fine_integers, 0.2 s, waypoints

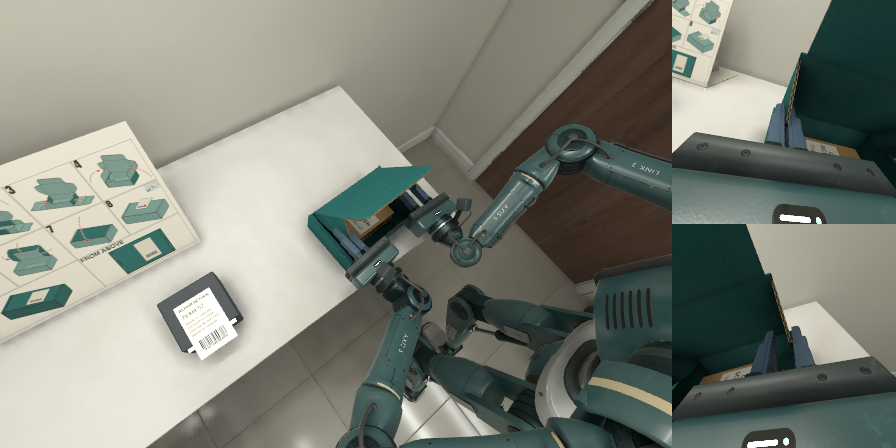R 522 36 113, 100 -6 -6, -7 -100 -5, 22. L 519 235 115, 100 7 -5, 7 -100 4, 2. Base. Camera 375 471 750, 24 -34 -91, -63 -77 13
52170,3620,11311,22760,-1291,21448,2227,51913,23518,11452,-22626,-1204,-21521,212,0,0,0

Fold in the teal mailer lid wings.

50029,3613,11489,23421,477,20642,2213,51849,23474,11138,-22847,-1170,-21368,0,13,28,1
